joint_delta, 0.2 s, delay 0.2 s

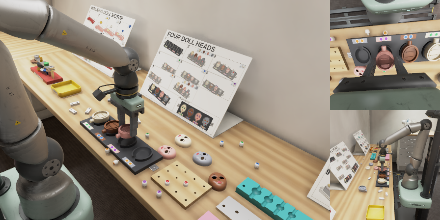R joints -9 -15 -11 137 -4 58 0, 303 -22 69, 1 0 -100, 0 100 0, 50. Torso joints 325. Base. Camera -98 -594 558, 60 61 -52, 73 -68 5

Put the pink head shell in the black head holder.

R501502499512501488499490 B500500500
